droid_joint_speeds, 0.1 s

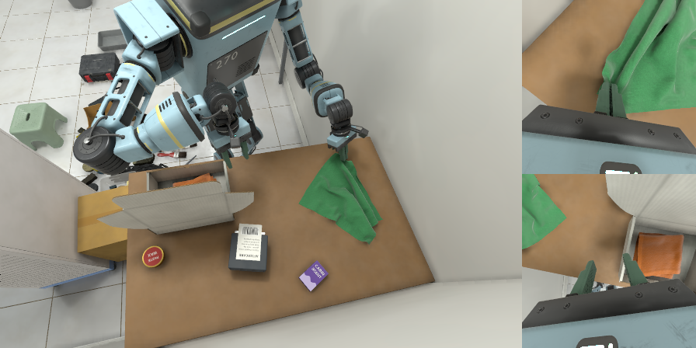R joints 93 60 -68 137 72 -99 81, 395 -252 222, 33 -5 -94, -14 -99 1, 49. L joints 47 7 -28 92 7 -88 26, 584 135 41, 49 -1 -87, -4 -100 -1, 2. Torso joints 474. Base. Camera 699 -468 901, -29 32 -90, 67 74 4

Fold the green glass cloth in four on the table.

[-0.12, -0.63, -0.28, -0.45, -0.65, 0.21, -0.30, 0.59, -0.11, 0.05, 0.01, 0.13, 0.00, -0.03, 0.01, 0.96, 0.008, 0.000, 0.000, 0.00]
